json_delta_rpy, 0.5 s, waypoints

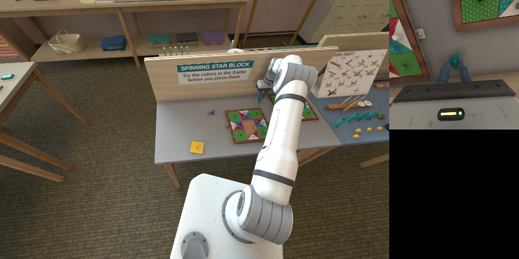R 770 -72 41, 0 0 -100, -31 95 0, 22. Base. Camera -10 168 736, 52 14 -84, 25 -97 0

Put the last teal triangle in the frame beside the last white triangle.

{"arm": {"position": {"x": -0.5, "y": -0.3, "z": -18.9}}}
